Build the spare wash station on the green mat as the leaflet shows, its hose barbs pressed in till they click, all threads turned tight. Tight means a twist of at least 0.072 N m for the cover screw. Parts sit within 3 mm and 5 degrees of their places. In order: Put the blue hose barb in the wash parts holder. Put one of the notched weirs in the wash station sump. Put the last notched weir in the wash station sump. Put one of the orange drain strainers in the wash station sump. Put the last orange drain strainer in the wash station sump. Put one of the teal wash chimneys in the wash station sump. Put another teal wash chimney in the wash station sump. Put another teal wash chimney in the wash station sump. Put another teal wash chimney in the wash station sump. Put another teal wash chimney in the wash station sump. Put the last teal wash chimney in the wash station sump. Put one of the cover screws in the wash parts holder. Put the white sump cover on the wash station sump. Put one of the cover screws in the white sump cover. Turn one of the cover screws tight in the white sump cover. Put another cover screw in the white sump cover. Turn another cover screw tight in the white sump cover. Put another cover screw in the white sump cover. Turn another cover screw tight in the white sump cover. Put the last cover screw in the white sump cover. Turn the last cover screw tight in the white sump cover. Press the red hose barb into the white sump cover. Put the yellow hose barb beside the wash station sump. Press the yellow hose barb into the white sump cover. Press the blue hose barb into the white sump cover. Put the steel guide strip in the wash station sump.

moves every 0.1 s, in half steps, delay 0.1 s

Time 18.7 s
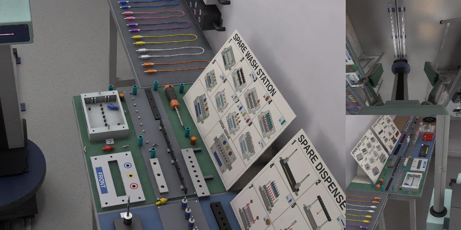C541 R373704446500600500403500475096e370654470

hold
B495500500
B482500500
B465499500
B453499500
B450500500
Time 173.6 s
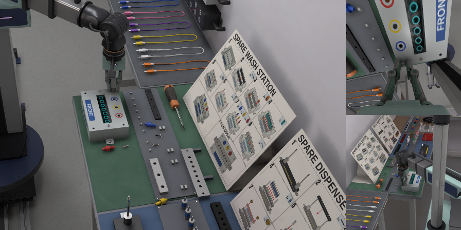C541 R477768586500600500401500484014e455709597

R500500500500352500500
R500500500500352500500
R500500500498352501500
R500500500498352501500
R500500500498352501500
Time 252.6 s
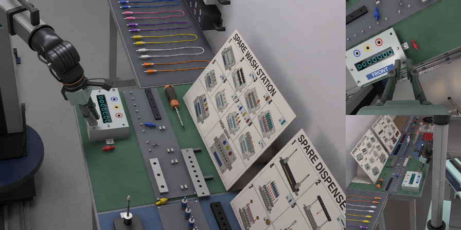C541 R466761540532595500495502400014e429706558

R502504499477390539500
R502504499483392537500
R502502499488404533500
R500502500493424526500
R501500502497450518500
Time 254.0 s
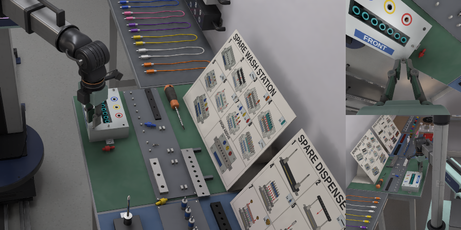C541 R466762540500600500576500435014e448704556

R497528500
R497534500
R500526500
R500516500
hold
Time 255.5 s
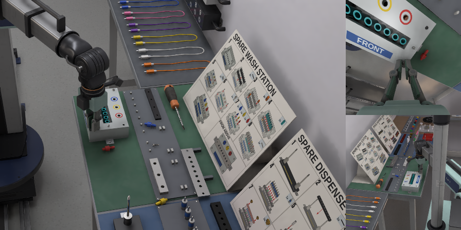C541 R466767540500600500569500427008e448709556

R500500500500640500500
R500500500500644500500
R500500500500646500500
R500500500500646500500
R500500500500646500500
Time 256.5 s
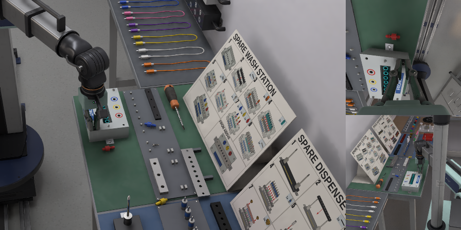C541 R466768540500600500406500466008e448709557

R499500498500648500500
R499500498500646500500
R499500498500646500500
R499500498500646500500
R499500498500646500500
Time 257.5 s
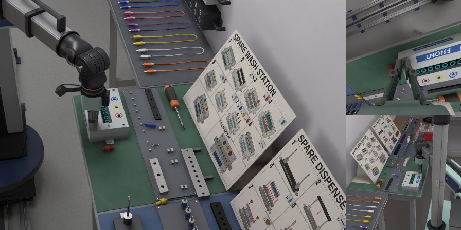C541 R466768540500600500512500599008e448709556

hold
R498500501500522500500
hold
hold
R500500500
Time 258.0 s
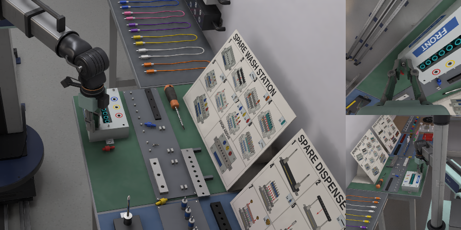C541 R466768540500600500545500589014e447709556

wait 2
R500500500500452500500
R500500500500402500500
R500500500500362500500
R500500500500348500500
R500500500500344500500
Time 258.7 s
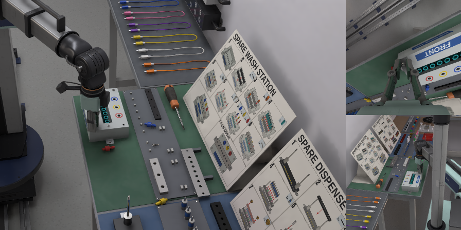C541 R466768540500600500507500600014e447709556

R500500500500342500500
R500500500500340500500
R500500500500340500500
R500500500500340500500
R500500500500342500500
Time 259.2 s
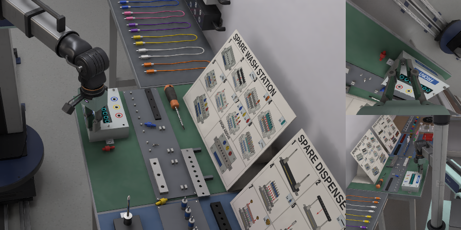C541 R466768540500600500414500551014e447709556

R500500500500342500500
R500500500500342500500
R500500500500340500500
R500500500500340500500
R500500500500340500500
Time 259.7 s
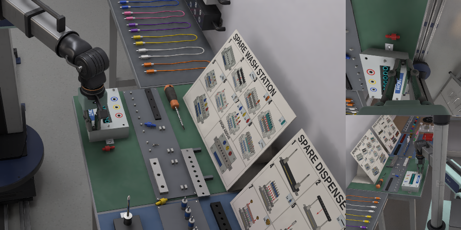C541 R466768540500600500415500447014e447709556

R500500500500342500500
R500500500500342500500
R500500500500342500500
R500500500500342500500
R500500500500340500500
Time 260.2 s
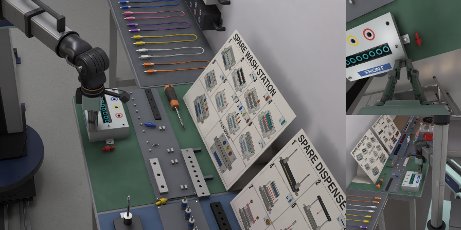C541 R466768540500600500509500400014e448709556

R500500500500340500500
R500500500499340498500
R500500500499342498500
R500500500500342500500
R500500500500342500500
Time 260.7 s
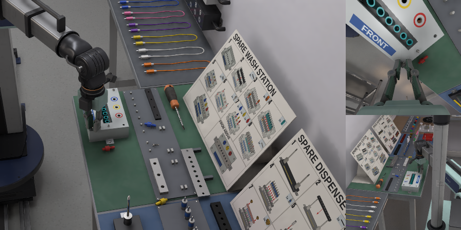C541 R466768540500600500593500464014e447709556

R500500500500350500486
R500500500500390500500
R500500500500438500500
hold
R500500500500492500500
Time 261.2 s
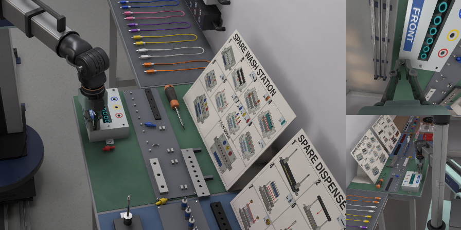C541 R466768540500600500587500550008e448709556

hold
hold
hold
R499498498500550500500
R499498498500598500500
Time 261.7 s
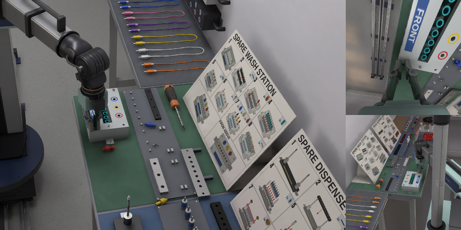C541 R466768540500600500585500553008e448709556

R499500498500638500500
R500500500500652500500
R500500500500658500500
R500500500500658500500
R499500498500658500500
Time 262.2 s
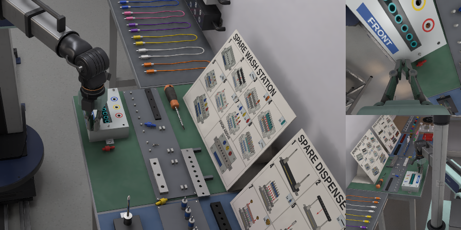C541 R466768540500600500592500462008e448709556

R499500498500658500500
R499500498500660500500
R499498498500660500500
R500498500500660500500
R500498500500658500500
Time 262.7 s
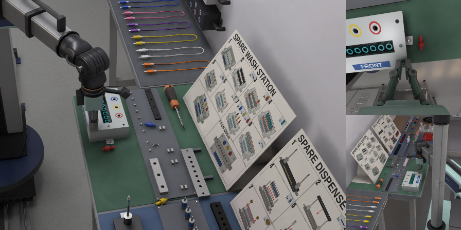C541 R466768540500600500508500400008e448709556

R500498500500658500500
R499498498500658500500
R499498498500660500500
R499498498500660500500
R500498500500660500500
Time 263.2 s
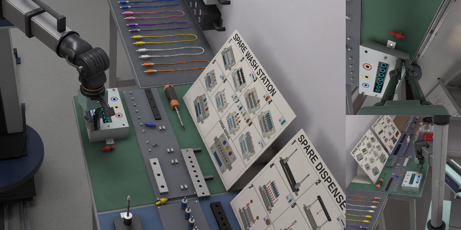C541 R466768540500600500415500448008e448709556

R500498500500660500500
R500500500500660500500
R500500500500660500500
R500500500500660500500
R500500500500658500500
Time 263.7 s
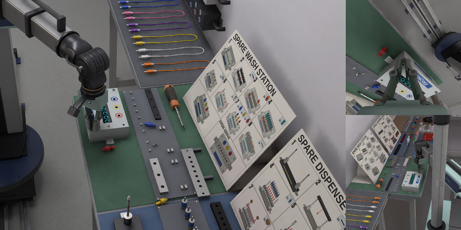C541 R466768540500600500415500553008e448709556

R500500500500658500500
R500500500500658500500
R500500500500660500500
R500500500500652500510
R500500500500610500506
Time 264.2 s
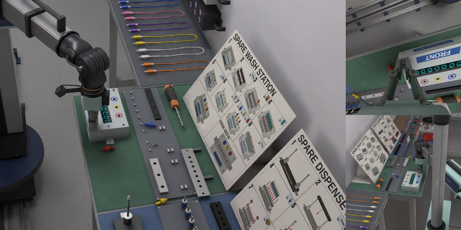C541 R466768540500600500509500600008e448709556

R500500500500564500500
R500500500
hold
hold
hold
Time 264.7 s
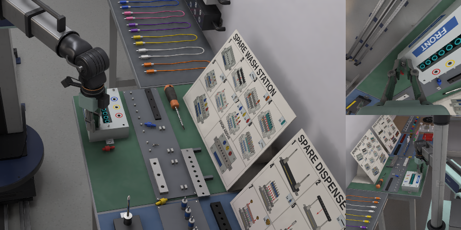C541 R466768540500600500546500589014e448709556

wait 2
R500500500500450500500
R500500500500400500500
R500500500500362500500
R500500500500348500500
R500500500500344500500
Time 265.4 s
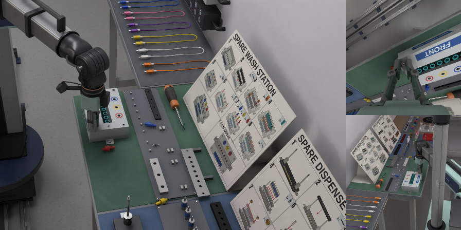C541 R466768540500600500507500600014e448709556

R500500500500342500500
R500500500500340500500
R500500500500340500500
R500500500500340500500
R500500500500342500500
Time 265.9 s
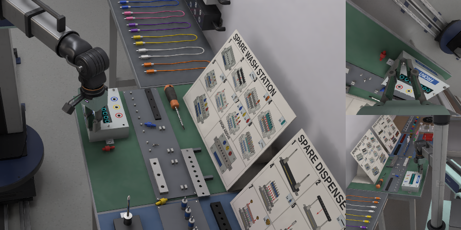C541 R466768540500600500414500551014e448709556

R500500500500342500500
R500500500500342500500
R500500500500340500500
R500500500500340500500
R500500500500340500500
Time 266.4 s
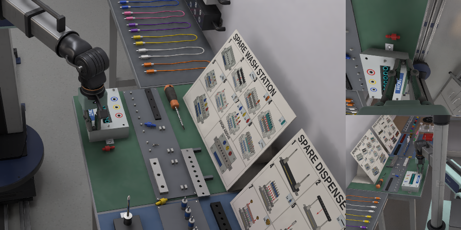C541 R466768540500600500415500447014e447709556

R500500500500342500500
R500500500498342501500
R500500500498342501500
R500500500500340500500
R500500500500340500500
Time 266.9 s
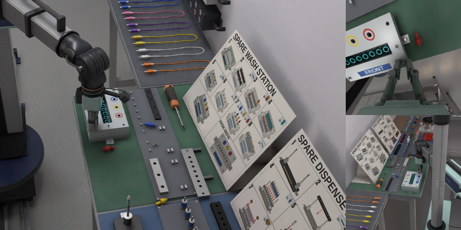C541 R466768540500600500509500400014e448709556

R500500500500342500500
R500500500500342500500
R500500500500342500500
R500500500500340500500
R500500500500340500500
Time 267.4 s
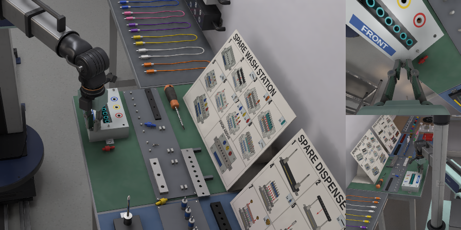C541 R466768540500600500593500464014e448709556

R500500500500350500486
R500500500500390500500
R500500500500438500500
hold
hold
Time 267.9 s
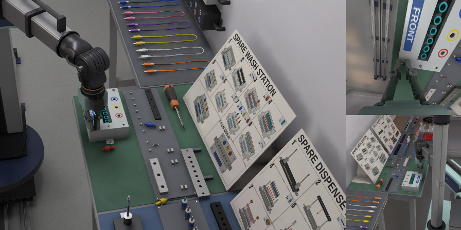C541 R466768540500600500586500550008e448709556

hold
hold
hold
R500500500500550500500
R500500500500598500500
R500500500500638500500
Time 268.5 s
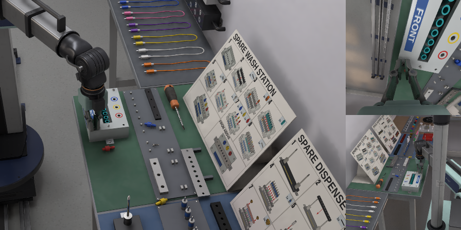C541 R466768540500600500587500549007e448709556

R500500500500652500500
R500500500500656500500
R500500500500658500500
R500500500500658500500
R500500500500660500500
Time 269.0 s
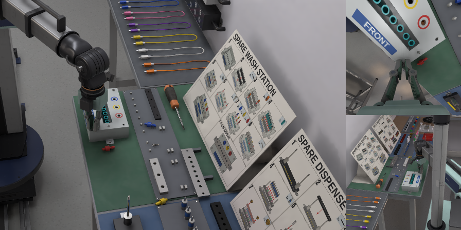C541 R466768540500600500588500452007e448709556

R500500500500660500500
R500500500500660500500
R500500500500658500500
R500500500500658500500
R500500500500658500500
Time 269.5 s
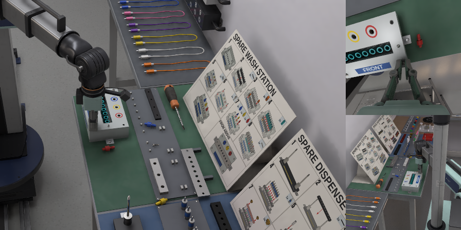C541 R466768540500600500496500400007e448709557

R500500500500658500500
R500500500500658500500
R500500500500660500500
R499500498500660500500
R499498498500660500500
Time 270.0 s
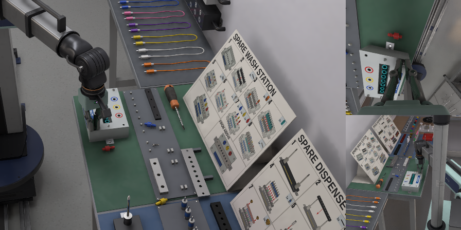C541 R466768540500600500409500458007e448709556

R499500498500658500500
R500500500500658500500
R500500500500658500500
R500500500500660500500
R499500498500660500500
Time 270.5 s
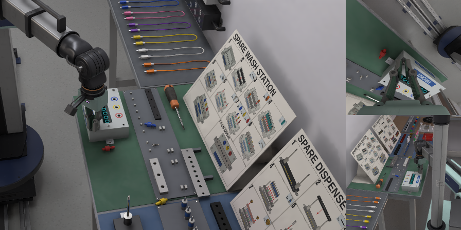C541 R466768540500600500422500562007e448709556

R499500498500660500500
R499500498500660500500
R499500498500652500510
R500500500500610500507
R500500500500562500500
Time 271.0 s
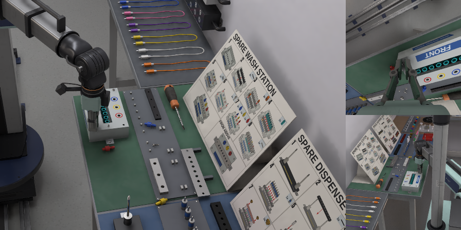C541 R466768540500600500520500598007e448709556

R500500500
hold
hold
hold
R500500500500450500500
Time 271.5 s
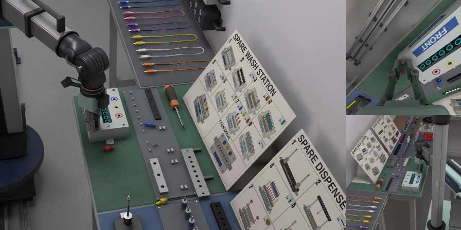C541 R466768540500600500545500589014e447709556

R500500500500402500500
R500500500498362501500
R500500500498348501500
R500500500500344500500
R500500500500342500500
